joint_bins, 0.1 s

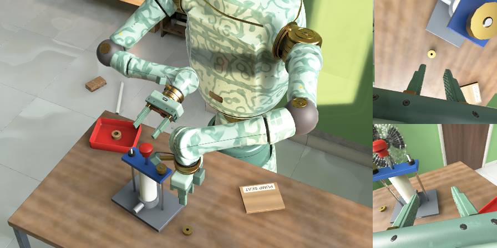R joints 67 20 -97 127 31 -131 -42, 462 -24 158, 95 6 -31, 7 -100 0, 64. L joints 105 37 -102 80 -114 99 -61, 570 239 162, 0 -1 -100, -95 -31 0, 35. Torso joints 305. Base. Camera 1299 879 1394, -53 -47 -70, -67 74 1

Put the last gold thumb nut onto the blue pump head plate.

128 128 128 128 128 128 128 148 118 128 130 124 124 121 156 82 128 128 128 128
